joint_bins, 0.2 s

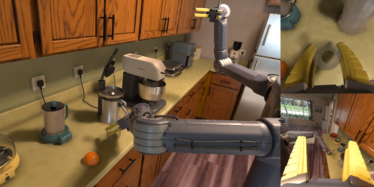R joints 84 48 -13 96 -83 94 -38, 481 -274 675, 20 98 -7, 98 -20 2, 110. L joints 87 31 -108 96 -161 63 65, 765 138 50, 71 -10 -69, -14 -99 0, 58. Camera 267 902 668, 39 -83 -40, -88 -46 10

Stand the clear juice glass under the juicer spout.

128 128 128 128 128 128 128 255 128 128 128 128 128 128 128 115
